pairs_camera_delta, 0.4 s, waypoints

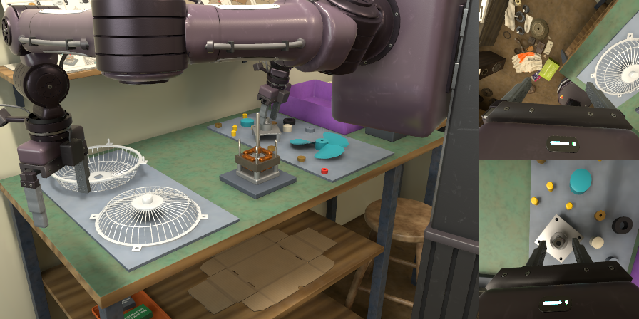R 91 -134 1557, -19 82 55, 64 -32 70, 52. L -298 71 813, 1 91 41, 28 -40 87, 110. Base. Camera 589, -1 -91 -41

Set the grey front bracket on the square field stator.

R: position x=-4 y=+16 z=+10 rotation rx=+0.0 ry=+0.0 rz=+0.1 | L: position x=+0 y=+0 z=+0
